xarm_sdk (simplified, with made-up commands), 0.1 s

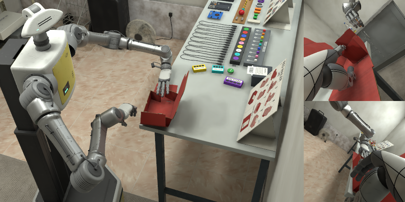R 382 23 912, 7 26 -96, 26 93 27, 47, tips 13 19 134, 25 82 136, 7 82 136, -12 83 131. L 534 344 809, 11 -44 -89, 3 90 -44, 67, tips 26 -81 110, 33 -162 95, 6 -168 108, -24 -164 95. Base. Camera 741 -1289 2240, -13 73 -67, 99 13 -4
right.set_servo_cartesian([382.3, 23.3, 911.7, 164.1, -0.2, 164.6])
right.set_gripper_position(382)
right.move_thumb(13.4, 19.1, 134.0)
right.move_index(24.8, 82.0, 135.6)
right.move_middle(6.7, 81.8, 135.7)
right.move_ring(-11.8, 82.9, 130.9)
left.set_servo_cartesian([534.3, 344.0, 809.0, -153.6, 6.2, -178.8])
left.set_gripper_position(551)
left.move_thumb(25.9, -81.4, 109.6)
left.move_index(33.3, -161.8, 94.8)
left.move_middle(6.3, -168.1, 107.7)
left.move_ring(-24.4, -163.7, 94.7)
base.move(0.0, 0.0, 0.0)

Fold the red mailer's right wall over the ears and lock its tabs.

right.set_servo_cartesian([374.7, 67.0, 908.8, 169.5, -0.2, 163.8])
right.move_thumb(13.3, 19.0, 134.4)
right.move_index(24.8, 82.1, 135.6)
right.move_middle(6.7, 81.8, 135.8)
right.move_ring(-11.8, 83.3, 130.8)
left.set_servo_cartesian([532.6, 345.4, 811.7, -154.6, 6.0, -179.2])
left.set_gripper_position(632)
left.move_thumb(22.9, -68.5, 115.6)
left.move_index(36.4, -156.9, 101.2)
left.move_middle(6.3, -168.2, 107.7)
left.move_ring(-25.3, -161.6, 97.7)
base.move(-0.1, -0.1, 0.0)
